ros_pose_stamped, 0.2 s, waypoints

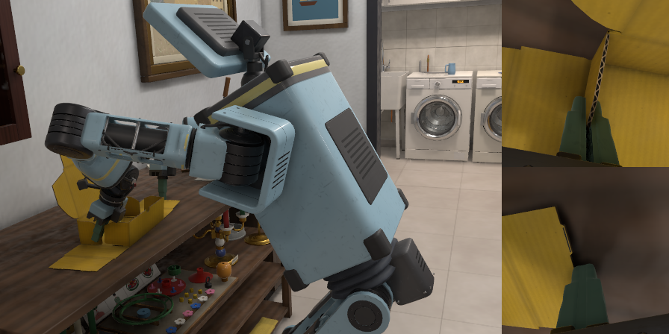R 603 -274 817, -5 27 -96, 12 -96 -27, 0. L 566 116 830, 47 4 -88, 9 -100 0, 2. Base. Camera -366 1176 1344, 39 -89 -25, -92 -39 -5
right_pose: {position: {x: 0.6033, y: -0.2741, z: 0.8169}, orientation: {x: -0.989, y: -0.062, z: 0.016, w: 0.135}}
right_gripper: {position: 0.0000}
left_pose: {position: {x: 0.5656, y: 0.1160, z: 0.8295}, orientation: {x: -0.969, y: -0.044, z: -0.242, w: 0.011}}
left_gripper: {position: 0.0022}
base: {forward: 0.0000, left: 0.0000, turn_left: 0.000}

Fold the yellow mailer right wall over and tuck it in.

right_pose: {position: {x: 0.6030, y: -0.2629, z: 0.8225}, orientation: {x: -0.974, y: -0.067, z: 0.020, w: 0.217}}
left_pose: {position: {x: 0.5655, y: 0.1167, z: 0.8128}, orientation: {x: -0.970, y: -0.040, z: -0.239, w: 0.010}}
left_gripper: {position: 0.0000}
